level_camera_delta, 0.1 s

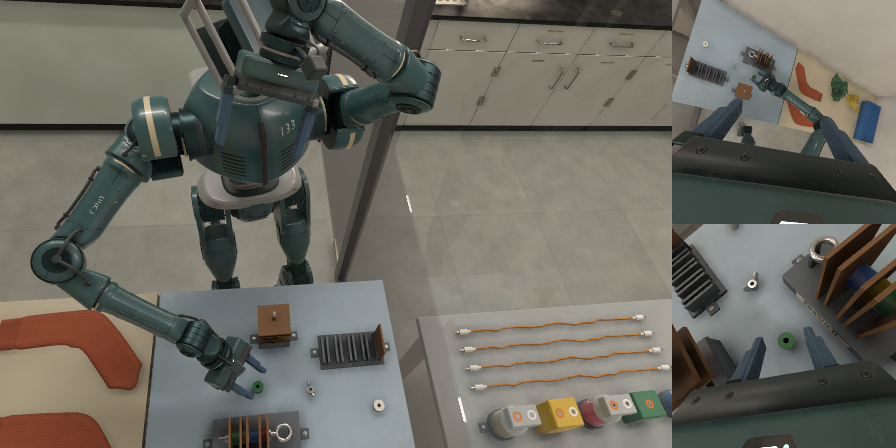R -61 1104 267, 60 77 -22, -36 1 -93, 54. L -53 499 471, -20 83 -52, -93 -33 -18, 110. Base. Camera 1153, 10 83 55, 99 -12 0

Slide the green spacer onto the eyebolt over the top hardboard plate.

R501501500500500500500 L500500500 B500500500
